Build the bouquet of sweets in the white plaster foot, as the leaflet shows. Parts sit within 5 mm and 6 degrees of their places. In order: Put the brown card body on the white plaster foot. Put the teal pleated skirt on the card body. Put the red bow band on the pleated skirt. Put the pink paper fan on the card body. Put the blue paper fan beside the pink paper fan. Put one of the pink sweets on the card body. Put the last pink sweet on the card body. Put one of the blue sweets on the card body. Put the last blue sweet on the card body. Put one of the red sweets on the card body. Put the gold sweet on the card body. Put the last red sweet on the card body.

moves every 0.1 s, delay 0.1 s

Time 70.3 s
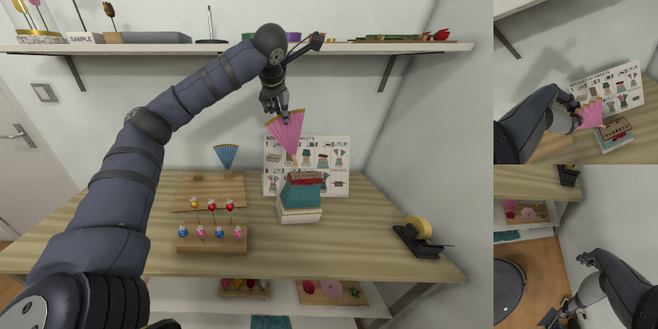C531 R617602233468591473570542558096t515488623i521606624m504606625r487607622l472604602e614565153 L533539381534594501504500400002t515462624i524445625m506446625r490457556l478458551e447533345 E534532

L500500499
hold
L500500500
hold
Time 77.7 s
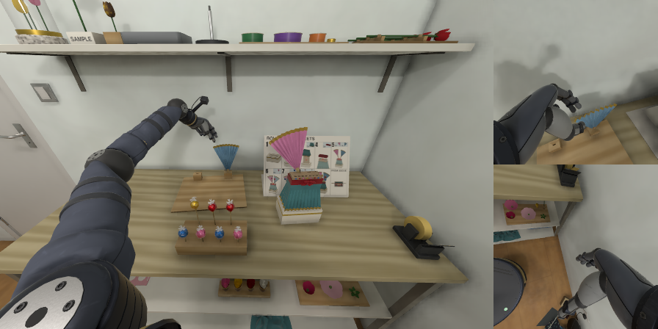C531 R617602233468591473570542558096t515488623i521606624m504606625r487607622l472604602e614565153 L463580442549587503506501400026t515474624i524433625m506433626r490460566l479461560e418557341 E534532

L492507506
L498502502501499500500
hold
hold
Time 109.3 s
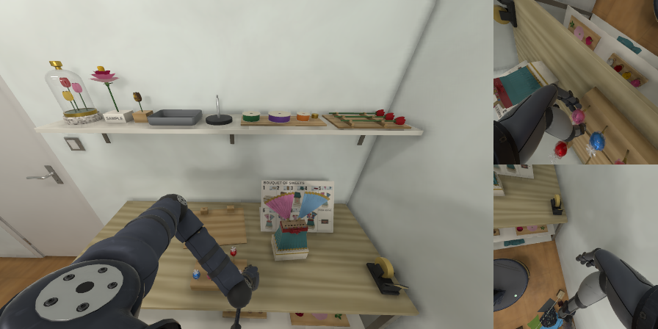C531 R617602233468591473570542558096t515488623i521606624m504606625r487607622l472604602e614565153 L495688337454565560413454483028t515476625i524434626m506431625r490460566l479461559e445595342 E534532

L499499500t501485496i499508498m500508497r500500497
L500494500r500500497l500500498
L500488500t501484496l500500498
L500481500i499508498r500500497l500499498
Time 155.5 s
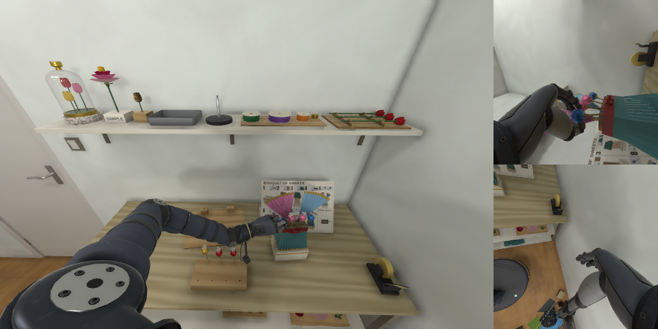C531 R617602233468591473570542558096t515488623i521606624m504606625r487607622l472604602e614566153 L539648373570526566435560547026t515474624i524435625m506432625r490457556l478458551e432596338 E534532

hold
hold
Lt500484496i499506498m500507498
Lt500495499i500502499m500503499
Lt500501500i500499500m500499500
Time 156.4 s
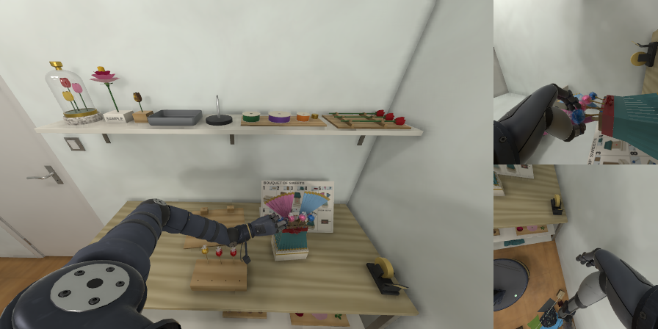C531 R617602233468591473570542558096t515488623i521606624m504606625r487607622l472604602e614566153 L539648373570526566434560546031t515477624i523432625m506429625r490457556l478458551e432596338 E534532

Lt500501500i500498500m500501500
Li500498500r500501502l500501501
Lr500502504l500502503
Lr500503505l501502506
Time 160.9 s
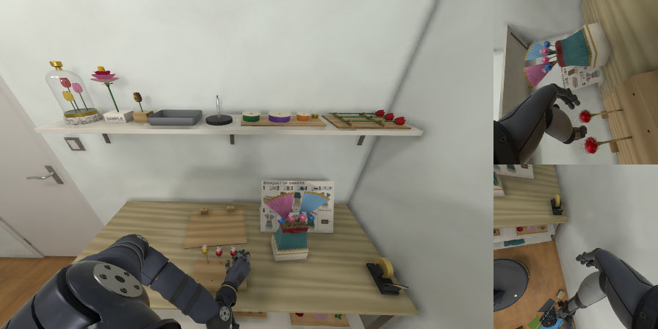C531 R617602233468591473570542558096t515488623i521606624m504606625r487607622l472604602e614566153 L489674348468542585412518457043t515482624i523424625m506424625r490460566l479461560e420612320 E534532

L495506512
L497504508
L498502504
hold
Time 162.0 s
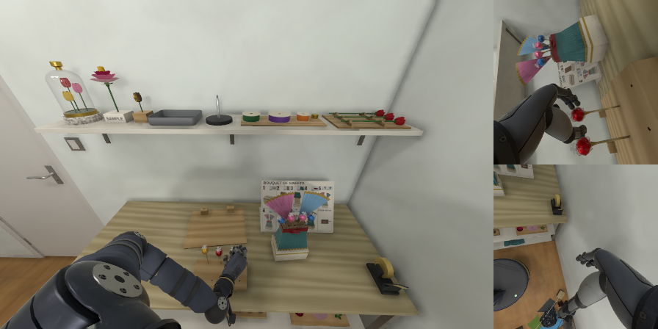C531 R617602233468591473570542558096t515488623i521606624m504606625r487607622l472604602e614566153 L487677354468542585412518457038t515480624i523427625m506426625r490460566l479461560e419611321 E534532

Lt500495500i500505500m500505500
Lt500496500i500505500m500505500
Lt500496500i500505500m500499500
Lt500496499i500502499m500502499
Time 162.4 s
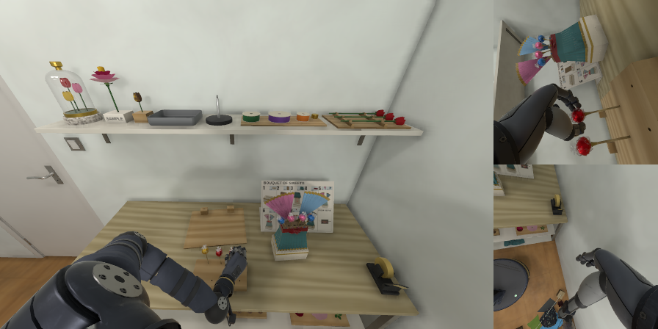C531 R617602233468591473570542558096t515488623i521606624m504606625r487607622l472604602e614566153 L487677354468542585412518457029t515475625i524432626m506430626r490460566l479461560e419611321 E534532

Lt501488497i499505499m500506498r500500498l500500498
Lt502481494i499509497m500511496r500500497l501500497
Lt502479493i499511497m500511496
Li499512497m500512496r500500497l501499497
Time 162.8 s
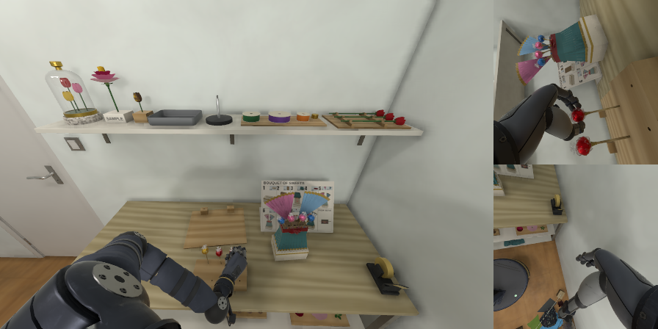C531 R617602233468591473570542558096t515488623i521606624m504606625r487607622l472604602e614566153 L487677354468542585412518457027t515473624i524432625m506430625r490460564l479461557e419611321 E534532

L500498500r500500497
L500494500t502480494i498511497l500500498
L500488500r500500497l500500498
L500481500
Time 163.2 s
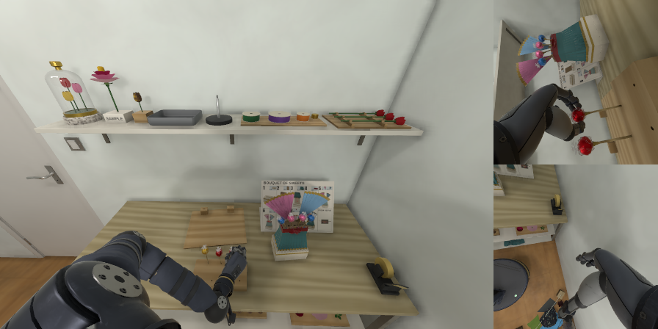C531 R617602233468591473570542558096t515488623i521606624m504606625r487607622l472604602e614566153 L487675354468542585412518457026t515473624i524433625m507431625r490460561l479460555e418610321 E534532

L500475500t502479494r500499497l500499498
L503470500499501501500
L509468500498502502500e496485509
L517467500496503504500r499499499l500499499e501486512
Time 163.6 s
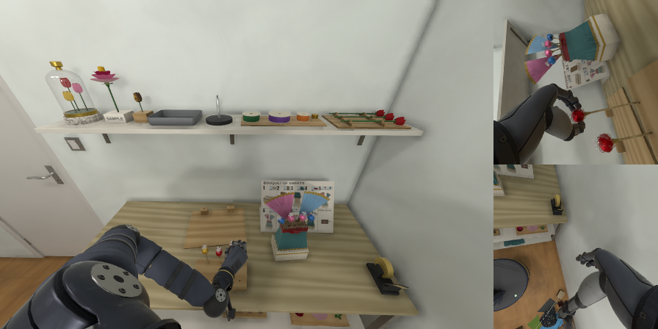C531 R617602233468591473570542558096t515488623i521606624m504606625r487607622l472604602e614566153 L488664354468543585411517458026t515473624i524433625m507431625r490459558l479460552e415606323 E534532

L525467501494505506500
L533467501493507507500
L539468501492508507500m499510497r500499499l500499499
L543469501492509506500
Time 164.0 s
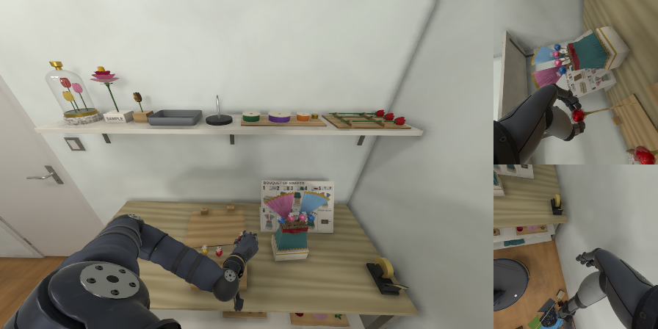C531 R617602233468591473570542558096t515488623i521606624m504606625r487607622l472604602e614566153 L500650354471547583407505464026t515473624i524433625m506431625r490458557l478459552e417601328 E534532

L544470502493509506500
L545471502494508505500e533496519
L546472503495508504500e537494519
L547474504495509504500
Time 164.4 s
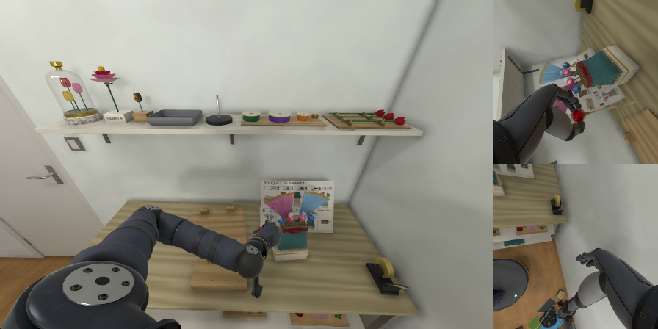C531 R617602233468591473570542558096t515488623i521606624m504606625r487607622l472604602e614566153 L519637355477553582403494476026t515473624i523433625m506431625r490458556l478458551e430600335 E534532

L548476505496509504500
L548478505497508503500
L548479506498508502500
L548481509499509501500
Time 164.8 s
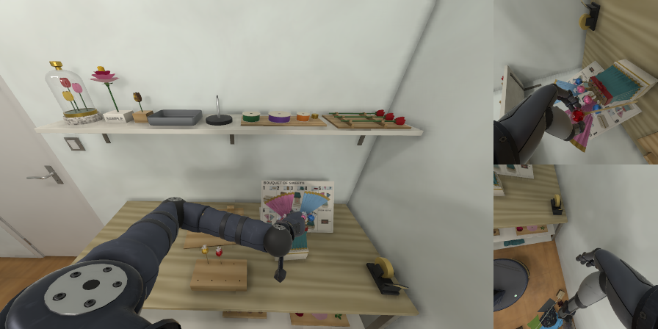C531 R617602233468591473570542558096t515488623i521606624m504606625r487607622l472604602e614566153 L540628356484556581401487489026t515473624i523433625m506431625r490458556l478458551e447598341 E534532

L548484511500510501500
L547487513501510501500e532488505
L546490515503510500500e530487504
L541494517504510499500e524492501
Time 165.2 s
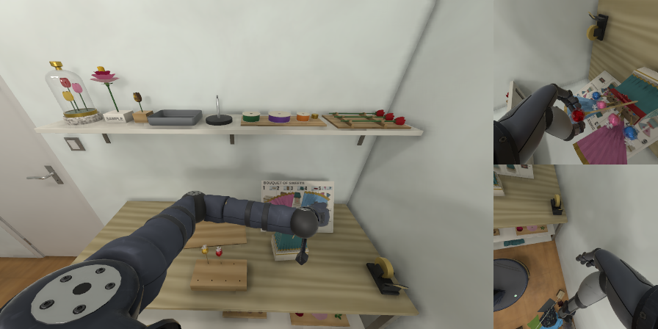C531 R617602233468591473570542558096t515488623i521606624m504606625r487607622l472604602e614566153 L561621361494555583401485503026t515473624i523433625m506431625r490458556l478458551e462594343 E534532

L534499518505509499500
L524501517505507499500
L515503513504506499500
L508503509503504499500
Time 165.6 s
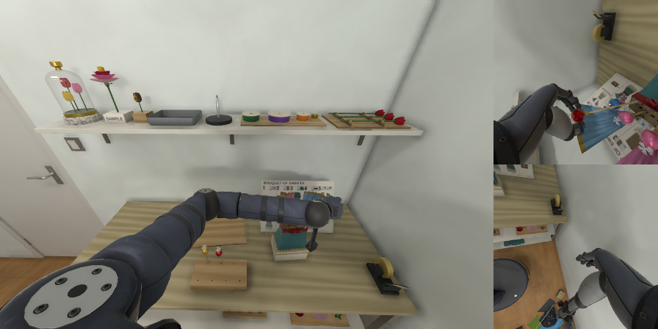C531 R617602233468591473570542558096t515488623i521606624m504606625r487607622l472604602e614566153 L575620368504550587402485513026t515473624i523433625m506431625r490458556l478458551e471591343 E534532

L504502505
hold
hold
hold
hold
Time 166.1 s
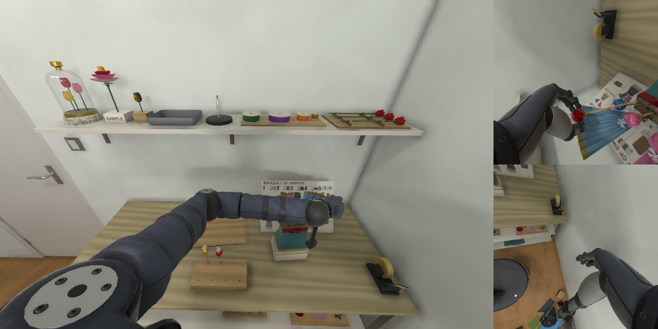C531 R617602233468591473570542558096t515488623i521606624m504606625r487607622l472604602e614566153 L577621370507548587402486515026t515473624i523433625m506431625r490458556l478458551e472591343 E534532

L499501501
hold
L499502504501501501500
L499504506501501502500
L499505508501500502500
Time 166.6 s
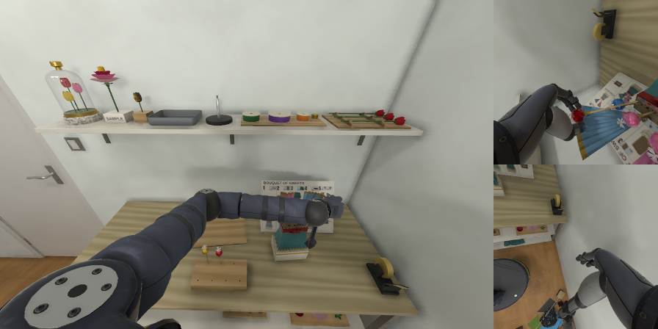C531 R617602233468591473570542558096t515488623i521606624m504606625r487607622l472604602e614566153 L577621370507548588402485516026t515473624i523433625m506431625r490458556l478458551e472591343 E534532

L498507509501500503500
L497508508
L497508505501501501500
L497508502t501479494
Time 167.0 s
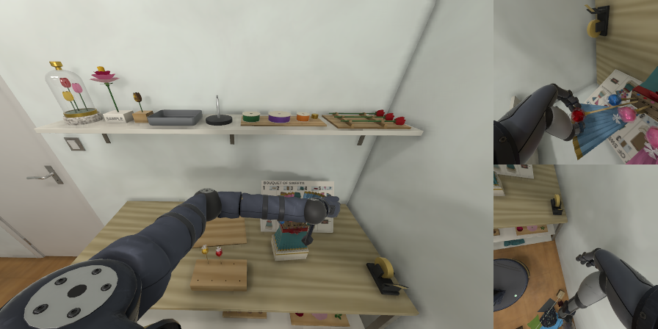C531 R617602233468591473570542558096t515488623i521606624m504606625r487607622l472604602e614566153 L576624374505547588403481516026t515473624i523433625m506431625r490458556l478458551e472591343 E534532

L497508501
L497507500
L498505500
hold
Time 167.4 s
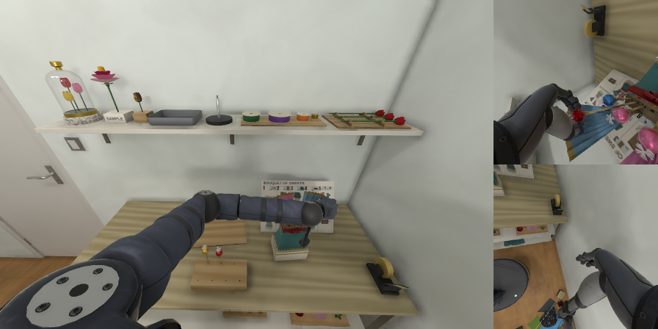C531 R617602233468591473570542558096t515488623i521606624m504606625r487607622l472604602e614566153 L575627375506546589403481516026t515473624i523433625m506431625r490458556l478458551e471593342 E534532

L499501500
hold
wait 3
L500501500
L499503500500500501500
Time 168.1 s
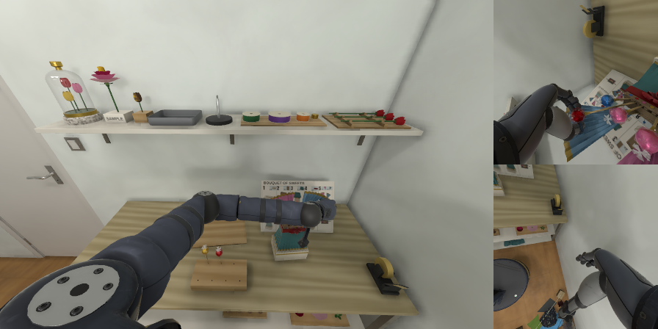C531 R617602233468591473570542558096t515488623i521606624m504606625r487607622l472604602e614566153 L575628375506546589403481516026t515473624i523433625m506431625r490458556l478458551e470593342 E534532

L498506500
L497508499
L496510499
L496509499
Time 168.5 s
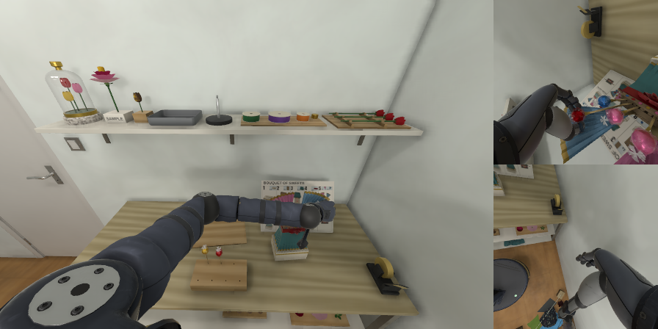C531 R617602233468591473570542558096t515488623i521606624m504606625r487607622l472604602e614566153 L574631375505546589403480516026t515473624i523433625m506431625r490458556l478458551e470594342 E534532

L496508499501500500500
L497506498
L498505498501500500500
hold
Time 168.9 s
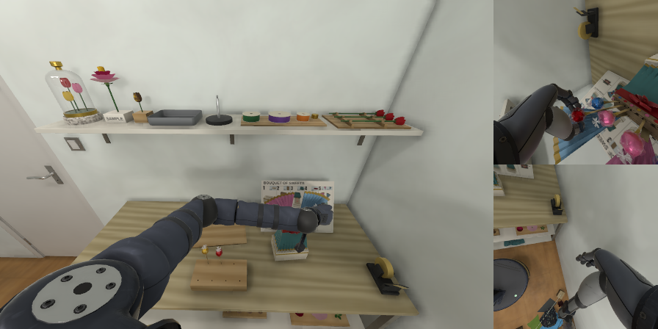C531 R617602233468591473570542558096t515488623i521606624m504606625r487607622l472604602e614566153 L573634374505545589403480516026t515473624i523433625m506431625r490458556l478458551e469596341 E534532

L500501500
hold
hold
Lt501484496i499508498m500508497
Lt500495499i500503499m500503499
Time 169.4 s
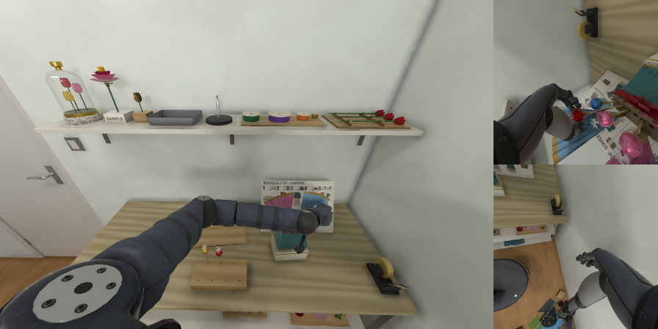C531 R617602233468591473570542558096t515488623i521606624m504606625r487607622l472604602e614566153 L573635374505545589403480516026t514473624i523433625m506431625r490458556l478458551e469597341 E534532

Lt500501500i500499500m500499500
Lt500502500i500498500m500498500
Lt500503500i500496500m500497500
Lm500497500
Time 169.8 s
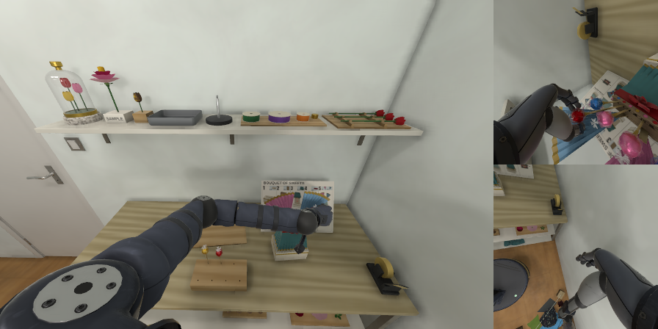C531 R617602233468591473570542558096t515488623i521606624m504606625r487607622l472604602e614566153 L573635374505545589403480516031t514476624i523431625m506429625r490458556l478458551e468597341 E534532

Li500498500m500498500
Lm500501500r500502502l500501501
Lt501501500m500501500r500502506l501502505
Ll500501503
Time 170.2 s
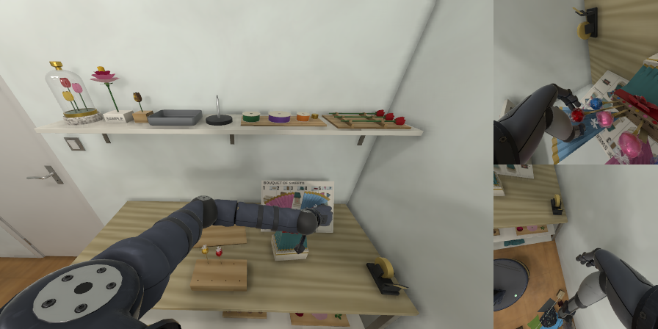C531 R617602233468591473570542558096t515488623i521606624m504606625r487607622l472604602e614566153 L573635374505545589403480516034t514478624i524429625m506428625r490459557l478458552e469597341 E534532

Lr500500504
Lr500500502l500500502
Lr500500502l500500502
Lt500502500i500498500m500499500
L500499499l501500501
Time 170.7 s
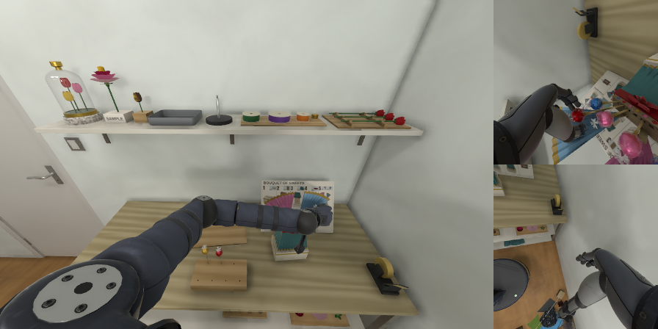C531 R617602233468591473570542558096t515488623i521606624m504606625r487607622l472604602e614566153 L573635374505545589403480516035t515478624i524429625m506428625r490460563l478459556e468597341 E534532

L500498497t500501500
L499496491r500500501l500500501
L497493485m501500500r500500502l500501501e498497502
L491492479501499498500
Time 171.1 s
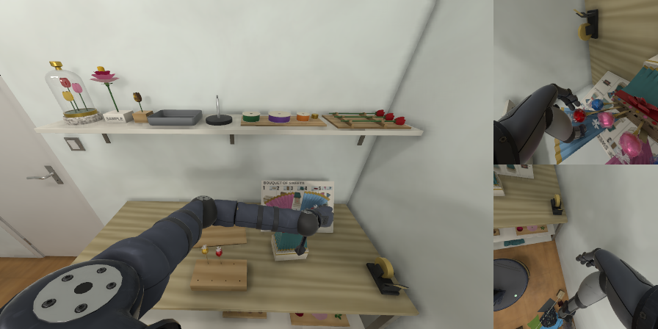C531 R617602233468591473570542558096t515488623i521606624m504606625r487607622l472604602e614566153 L572634371505545589403480516038t515480624i524427625m506427626r490460564l478459557e468597341 E534532

L484492474501498495500l500500501
L472496472501497492500l500500501
L461500475501496489500
L452505479501496489500
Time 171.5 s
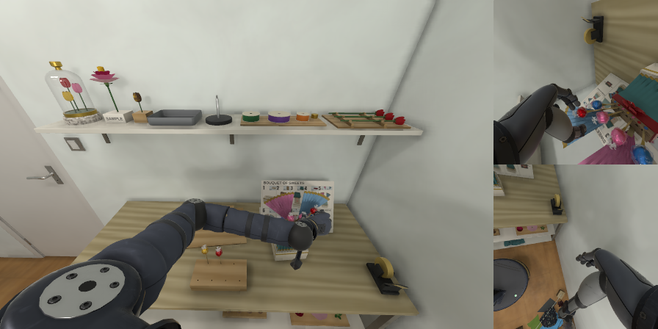C531 R617602233468591473570542558096t515488623i521606624m504606625r487607622l472604602e614566153 L563631361507543590401489513038t515480624i524427625m507427626r490460566l478460558e461599340 E534532

L447508482501497489500e446508489
L446510485500498490500l501501501e443501488
L446512487499499491500
L445513488498500493500
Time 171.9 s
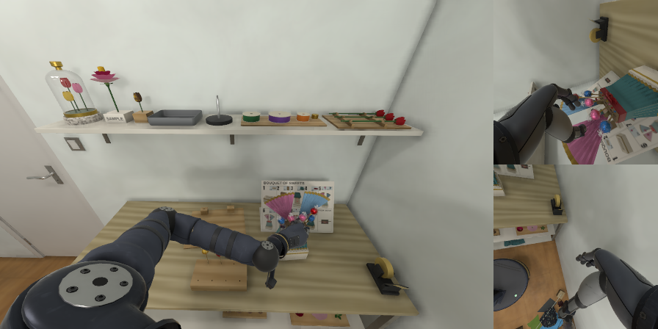C531 R617602233468591473570542558096t515488623i521606624m504606625r487607622l472604602e614566153 L541634353510542590401505509038t515480624i524427625m507427626r490460566l479461559e439603336 E534532

L445514489498501494500
L445514491498501494500
L445515491497502494500
L446515491497502495500
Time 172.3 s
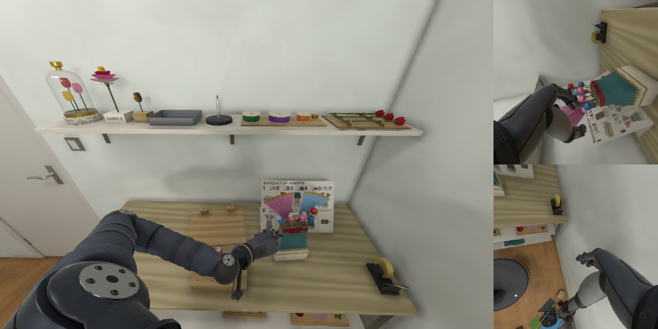C531 R617602233468591473570542558096t515488623i521606624m504606625r487607622l472604602e614566153 L518640350516544588402515510038t515480624i524427625m507427626r490460566l479461560e414597329 E534532

L446516492497502496500
L446516492496502497500
L446516492496503497500
L447516493496503497500
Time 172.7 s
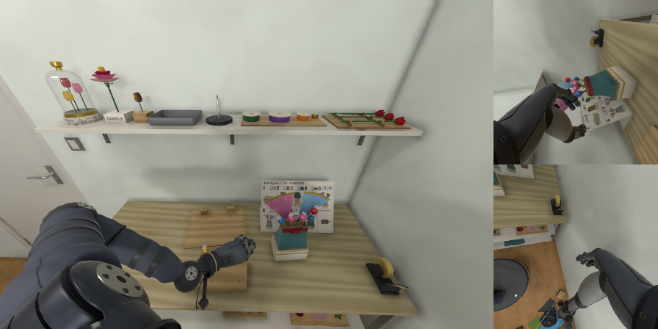C531 R617602233468591473570542558096t515488623i521606624m504606625r487607622l472604602e614566153 L494647346522548585403521513038t515480624i524427625m507427626r490460566l479461559e397582321 E534532

L447516493496503498500
L446516493495503498500
L447517492495503498500
L449517492495503499500
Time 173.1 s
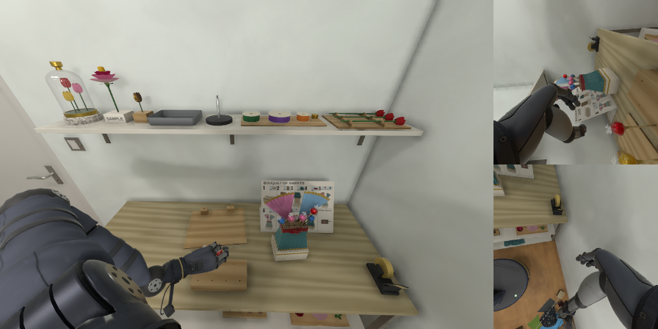C531 R617602233468591473570542558096t515488623i521606624m504606625r487607622l472604602e614566153 L471654343528553580405525517038t515480624i524427625m507427626r490460566l479461560e391568317 E534532

L452515492496503500500
L460512494496502500500
L470510495497501500500
L483506497498501500500
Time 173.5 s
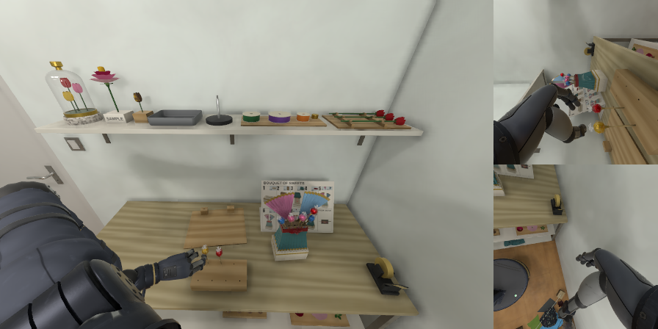C531 R617602233468591473570542558096t515488623i521606624m504606625r487607622l472604602e614566153 L452660340531557576406527519038t515480624i524427625m507427626r490460566l479461559e389562316 E534532

L493503499
hold
L500500500
L500500500
hold
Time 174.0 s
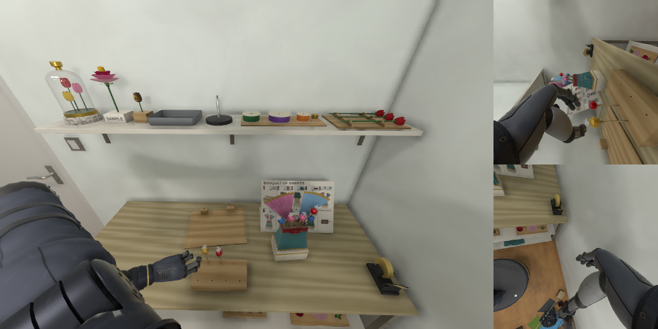C531 R617602233468591473570542558096t515488623i521606624m504606625r487607622l472604602e614566153 L449661340532558575406527519038t515480624i524427625m507427626r490460566l479461559e389562316 E534532

Lt500503500i500497500m500497500
L500500501
L501501502
L502505506500500499500
L503508511
L505512516499500499500
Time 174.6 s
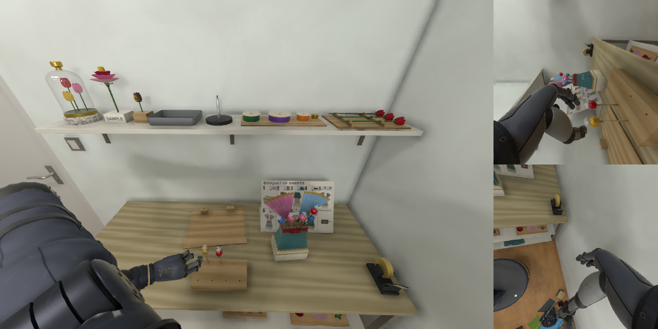C531 R617602233468591473570542558096t515488623i521606624m504606625r487607622l472604602e614566153 L449662341532558575406527519043t515482624i524424625m507424626r490460566l479461559e389563316 E534532

L507515520
L508516521
L508516520
L507514518
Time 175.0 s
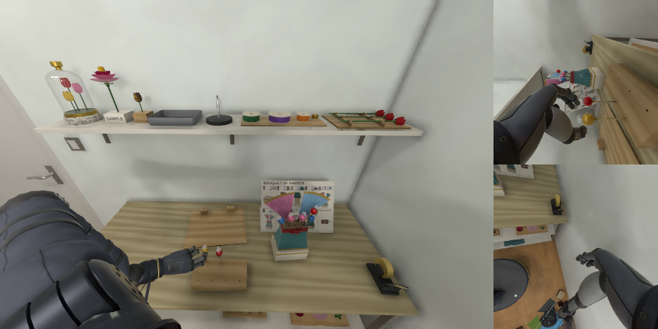C531 R617602233468591473570542558096t515488623i521606624m504606625r487607622l472604602e614566153 L452668349533558574406529519044t515482624i524424625m507424626r490460566l479461559e390570316 E534532

L506512515
L505508511
L503506508
L502503504
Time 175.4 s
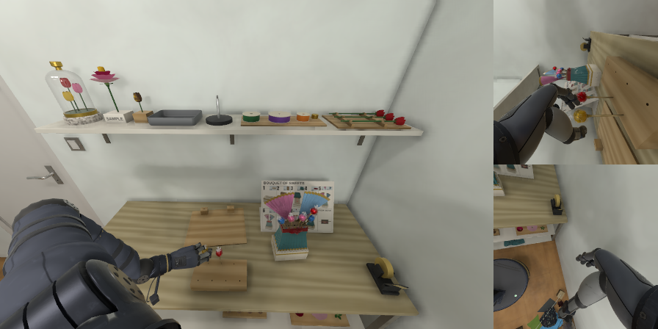C531 R617602233468591473570542558096t515488623i521606624m504606625r487607622l472604602e614566153 L455674355533558574406528519044t515482624i524424625m507424626r490460566l479461559e392576317 E534532

hold
L500500500
L500500500
hold
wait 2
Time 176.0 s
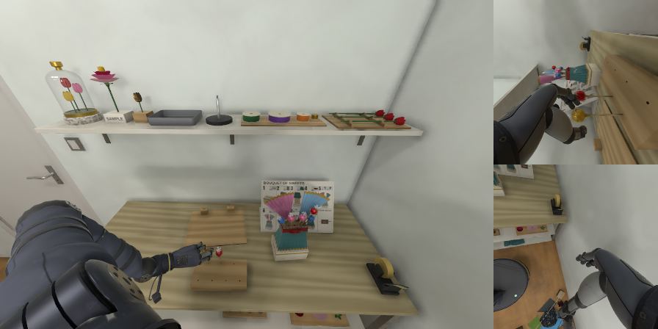C531 R617602233468591473570542558096t515488623i521606624m504606625r487607622l472604602e614566153 L456674356533558574406528519044t515482624i524424625m507424626r490460566l479461559e392577317 E534532

Lt500495500i500504500m500505500
Lt500494500i500505500m500506500
Lm500506500
Lt500495500i500505500m500506500
Lt500496500i500505500m500501499
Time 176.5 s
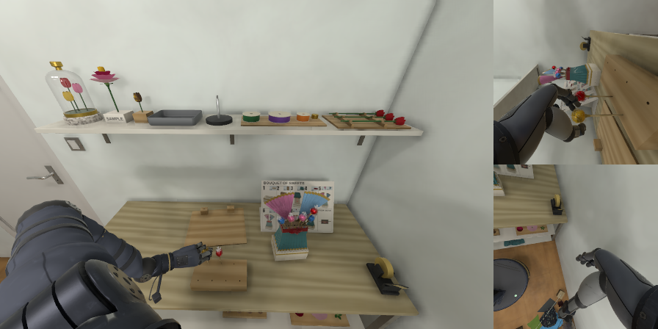C531 R617602233468591473570542558096t515488623i521606624m504606625r487607622l472604602e614566153 L456674356533558574406528519033t515477624i524429625m507429626r490460566l479461559e392577317 E534532

Lt500501500i500505500
Li500505500
Lt500498500i500500499
Lt501490498i499503499m499505499r500500499l500500499
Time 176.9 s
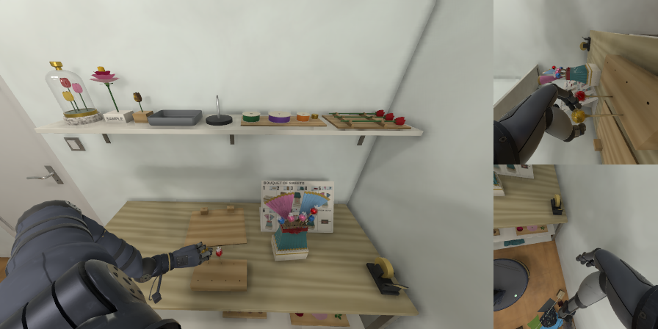C531 R617602233468591473570542558096t515488623i521606624m504606625r487607622l472604602e614566153 L456674356533558574406528519031t515477625i524433626m507429625r490460566l479461559e392577317 E534532

Lt502483496i499506498m499508498r500500497l500500497
Li499507499l501500497
L500499500i499508498m500508497r500500497
L500497500r500500497l501499498
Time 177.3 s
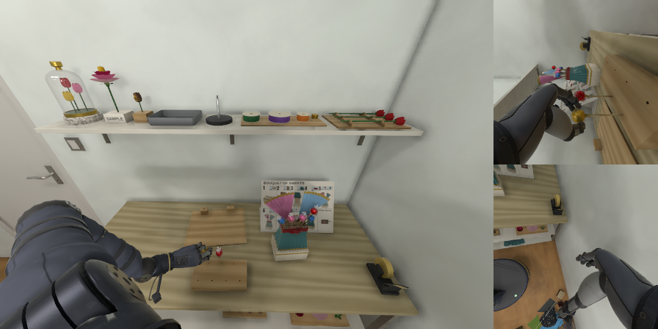C531 R617602233468591473570542558096t515488623i521606624m504606625r487607622l472604602e614566153 L456675356533559574406528519027t515474624i523433625m506430625r490460563l479461557e392577317 E534532

L500491500t501485496m500509497l500500498
L500485500t501484496i499508498r500500497l500500498
L500478500t501482495i499509498m500509497l500500498
L500473501r500499497l500499498
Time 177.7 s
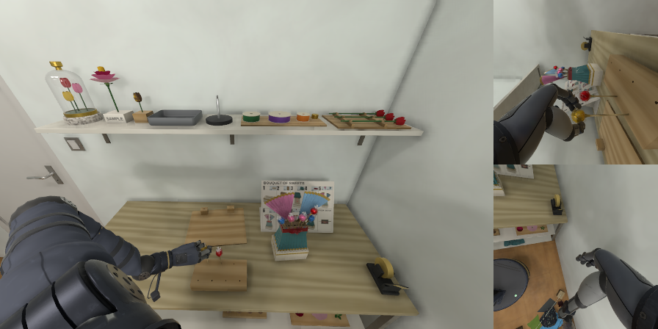C531 R617602233468591473570542558096t515488623i521606624m504606625r487607622l472604602e614566153 L456670356532559574406528519027t515474624i523434625m506430625r490460560l479461554e392574317 E534532

L502470504501500499500t502481495m500510497l500499498
L507469509502500499500i499510497r500499498
L514469514504499500500t501480494r500499498l500499499
L521469517505499500500l500499499
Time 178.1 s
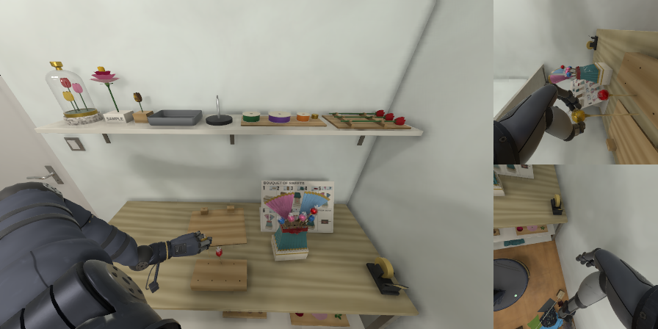C531 R617602233468591473570542558096t515488623i521606624m504606625r487607622l472604602e614566153 L458657359533557576406528519027t515474624i524434625m507431625r490459557l479460552e390563317 E534532

L528469516506499500500
L534469513507499500500m499510496r499499499l500499499
L539469506506499500500
L542470500505499500500
